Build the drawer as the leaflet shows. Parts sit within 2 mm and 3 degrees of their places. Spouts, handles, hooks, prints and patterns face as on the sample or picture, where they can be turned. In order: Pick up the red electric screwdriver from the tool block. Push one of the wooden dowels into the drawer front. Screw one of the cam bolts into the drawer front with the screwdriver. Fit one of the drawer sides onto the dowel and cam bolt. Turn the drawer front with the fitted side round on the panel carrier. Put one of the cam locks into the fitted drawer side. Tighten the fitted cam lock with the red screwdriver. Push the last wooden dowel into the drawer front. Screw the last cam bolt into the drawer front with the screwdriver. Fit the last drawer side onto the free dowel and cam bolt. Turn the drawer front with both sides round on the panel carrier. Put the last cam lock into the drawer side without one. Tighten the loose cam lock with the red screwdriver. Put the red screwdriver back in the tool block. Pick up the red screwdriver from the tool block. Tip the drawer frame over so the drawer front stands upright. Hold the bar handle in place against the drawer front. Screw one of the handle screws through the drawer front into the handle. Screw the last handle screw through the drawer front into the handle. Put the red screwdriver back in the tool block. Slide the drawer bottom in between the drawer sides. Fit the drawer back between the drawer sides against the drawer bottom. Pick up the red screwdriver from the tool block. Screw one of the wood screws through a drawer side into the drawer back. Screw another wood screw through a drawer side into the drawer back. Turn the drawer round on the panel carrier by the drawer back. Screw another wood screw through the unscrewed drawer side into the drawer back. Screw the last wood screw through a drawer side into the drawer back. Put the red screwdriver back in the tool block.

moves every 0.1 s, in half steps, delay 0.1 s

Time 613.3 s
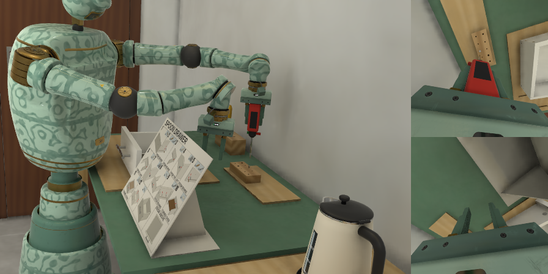C516 R514617594496600501401496513041e447573574 L554607668500600501402500517042e493552705

hold
L497498499
hold
hold
hold
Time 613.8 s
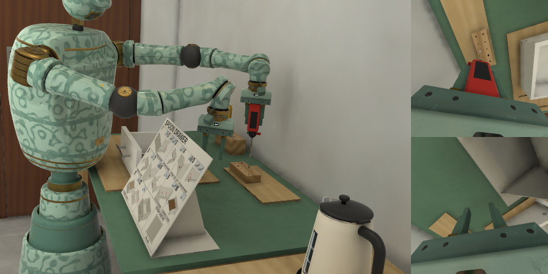C516 R514617594496600501401496513041e447573574 L554607668500600501402500518042e493552705

L498510494
L497522491
L496526489
L497520492
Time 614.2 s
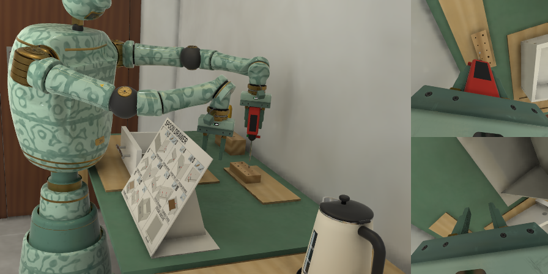C516 R514617594496600501401496513041e447573574 L554611666500600501402500518042e493554705

L497514497
L498510501
L498506501
L498504501
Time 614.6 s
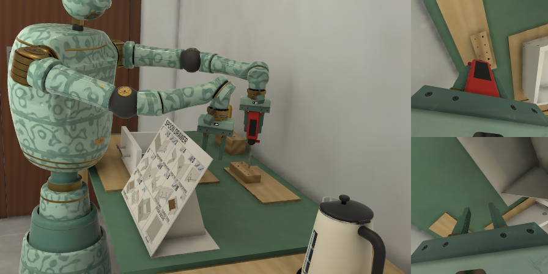C516 R514617594496600501401496513041e447573574 L554615666500600501402500518042e493556704

L498502501
hold
hold
L500502500
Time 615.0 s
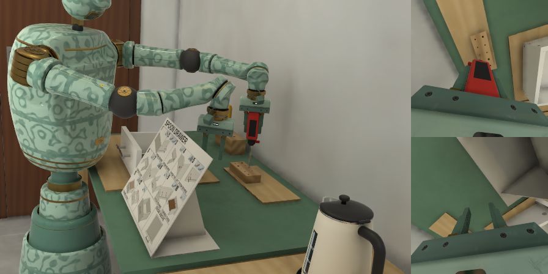C516 R514617594496600501401496513041e447573574 L554615666501600501402500518042e493556704

hold
hold
hold
hold
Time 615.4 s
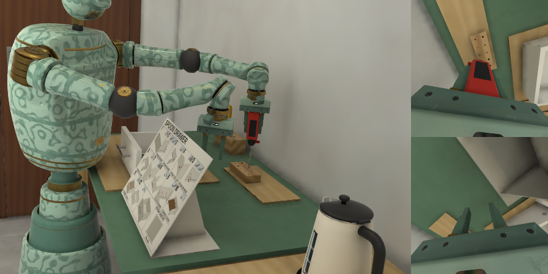C516 R514617594496600501401496513041e447573574 L554615665500600501402500517042e493556703

L499488503
L498470501
L500454500
L498450501
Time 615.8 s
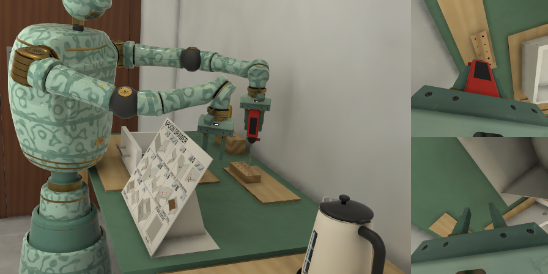C516 R514617594496600501401496513041e447573574 L554611666500600501402500518042e493555704

L499448504
L499452509
L499460509
L498468507
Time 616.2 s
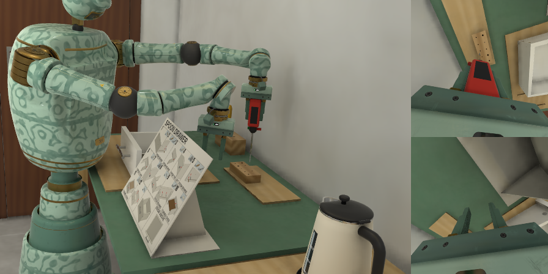C516 R514617594496600501401496513041e447573574 L554602667500600501402500518042e492549704

L499480504
hold
hold
hold
hold
